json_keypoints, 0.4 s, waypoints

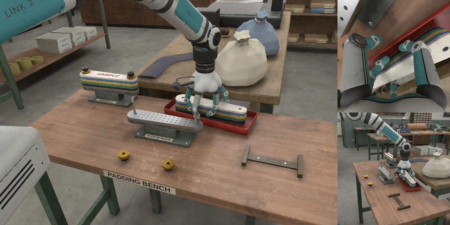R 661 -333 840, -1 0 -100, 93 -38 -1, 126, tips 0 -55 147, 31 -10 147, 45 63 147, -47 65 147, -17 -6 147. Base. Camera -136 -369 1333, 83 17 -53, 16 -99 -6
{"arm": {"points": [662.1, -333.7, 959.5, 594.0, -305.8, 840.0, 728.7, -360.9, 839.0], "thumb": [0.0, -55.1, 147.0], "index": [31.3, -10.1, 147.1], "middle": [45.3, 62.7, 146.9], "ring": [-46.9, 64.7, 146.8], "little": [-17.2, -6.1, 146.9]}, "base": [0.0, 0.0, 0.000]}

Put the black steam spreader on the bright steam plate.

{"arm": {"points": [663.7, -334.0, 942.4, 596.2, -306.4, 822.7, 730.5, -361.3, 822.2], "thumb": [0.0, -54.9, 147.0], "index": [31.4, -10.1, 147.1], "middle": [45.9, 63.0, 147.2], "ring": [-46.6, 64.2, 147.2], "little": [-17.3, -6.1, 146.9]}, "base": [0.1, 0.0, 0.000]}
